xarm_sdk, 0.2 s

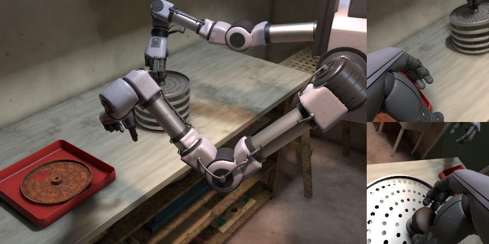R 660 -178 197, 1 0 -100, -18 98 0, 50, tips 15 14 124, 23 79 125, 5 79 125, -11 40 66, -27 38 59. L 583 242 211, -15 -25 -96, -81 58 -2, 49, tips 15 -15 124, 23 -79 125, 5 -78 125, -11 -40 66, -27 -37 59. Base. Camera 79 1136 866, 30 -80 -52, -94 -35 -1
right.set_servo_cartesian([660.4, -177.6, 196.8, -179.9, 0.3, -169.8])
right.set_gripper_position(439)
right.move_thumb(15.1, 14.2, 124.4)
right.move_index(23.4, 79.0, 125.3)
right.move_middle(5.0, 78.7, 125.2)
right.move_ring(-11.3, 39.7, 65.6)
right.move_little(-27.1, 37.7, 59.0)
left.set_servo_cartesian([583.3, 242.4, 210.5, -178.6, -17.1, -126.2])
left.set_gripper_position(431)
left.move_thumb(15.0, -14.9, 124.2)
left.move_index(23.4, -78.9, 125.3)
left.move_middle(5.0, -78.4, 125.0)
left.move_ring(-11.3, -39.9, 65.6)
left.move_little(-27.0, -37.5, 59.1)
base.move(0.0, 0.0, 0.0)

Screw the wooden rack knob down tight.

right.set_servo_cartesian([660.1, -177.7, 196.6, -179.9, 0.3, -170.8])
right.set_gripper_position(343)
right.move_thumb(15.2, 21.2, 124.4)
right.move_index(22.4, 72.0, 125.3)
right.move_middle(5.0, 71.7, 125.2)
right.move_ring(-11.5, 39.9, 65.3)
right.move_little(-27.4, 38.1, 59.0)
left.set_servo_cartesian([583.4, 242.4, 210.6, -178.6, -17.1, -126.2])
left.set_gripper_position(437)
left.move_thumb(14.8, -14.5, 123.8)
left.move_index(23.4, -78.9, 125.6)
left.move_middle(5.0, -78.1, 125.3)
left.move_ring(-11.4, -39.8, 65.7)
left.move_little(-27.3, -37.6, 59.0)
base.move(0.0, -0.1, 0.0)
